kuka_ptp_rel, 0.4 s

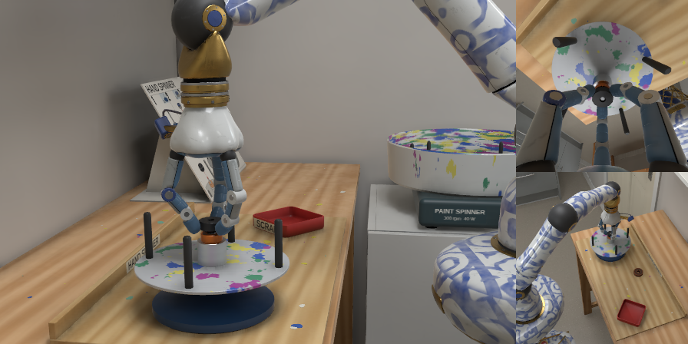R joints 11 35 40 87 -23 67 -165, 543 142 127, -1 1 -100, -95 -31 1, 26, tips 0 -20 146, 19 11 145, -18 11 145. Torso joints 514. Camera 436 918 351, 6 -98 -20, -100 -5 -2

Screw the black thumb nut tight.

PTP_REL {A1 -6.12, A2 -2.08, A3 -9.47, A4 -0.24, A5 5.92, A6 -1.19, A7 39.13}
GRIP(9.9)
SET_thumb({thumb_x 0.0, thumb_y 8.0, thumb_z -4.6})
SET_index({index_x -9.4, index_y -4.9, index_z -6.7})
SET_middle({middle_x 8.2, middle_y -5.6, middle_z -6.7})
